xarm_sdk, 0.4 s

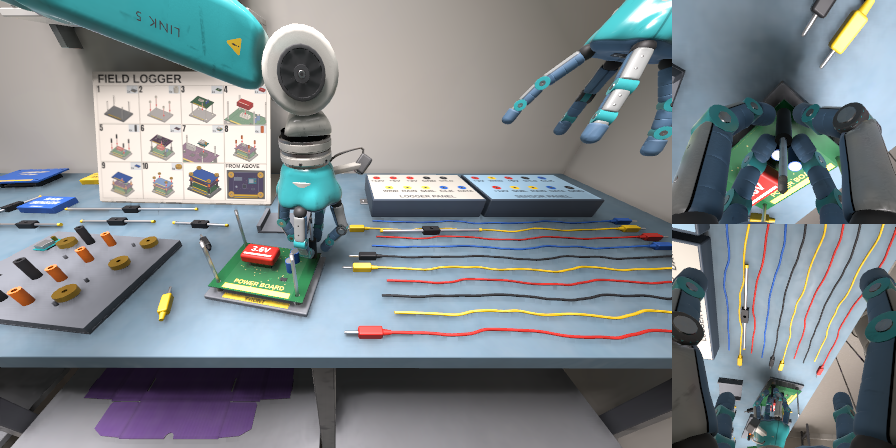R 467 -302 206, -4 18 -98, -83 54 13, 126, tips 0 -73 123, 72 0 123, 0 72 123, -72 0 123. L 430 36 52, 0 0 -100, -22 -98 0, 23, tips 0 18 123, 18 0 123, 0 -18 123, -18 0 123. Base. Head 0 34. Camera 165 0 268, 82 0 -57, 0 -100 0
right.set_servo_cartesian([467.1, -301.9, 206.2, 172.4, 7.6, -124.1])
right.set_gripper_position(850)
right.move_thumb(0.0, -72.6, 123.2)
right.move_index(72.4, 0.0, 123.3)
right.move_middle(0.0, 72.4, 123.3)
right.move_ring(-72.4, 0.0, 123.3)
left.set_servo_cartesian([430.1, 36.0, 51.5, -179.9, -0.1, -12.8])
left.set_gripper_position(153)
left.move_thumb(0.0, 18.4, 123.0)
left.move_index(17.7, 0.0, 122.9)
left.move_middle(0.0, -17.7, 123.3)
left.move_ring(-17.6, 0.0, 123.3)
base.move(0.0, 0.0, 0.0)
head.move(0.1, 34.4)

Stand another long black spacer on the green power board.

right.set_servo_cartesian([466.9, -301.8, 206.3, 172.4, 7.6, -124.1])
right.move_index(72.3, 0.0, 123.3)
right.move_ring(-72.3, 0.0, 123.3)
left.set_servo_cartesian([430.6, 36.9, 72.6, -179.9, -0.2, -12.8])
left.set_gripper_position(161)
left.move_thumb(0.0, 18.9, 123.0)
left.move_index(19.0, 0.0, 123.0)
left.move_middle(0.0, -18.5, 123.3)
left.move_ring(-18.4, 0.0, 123.4)
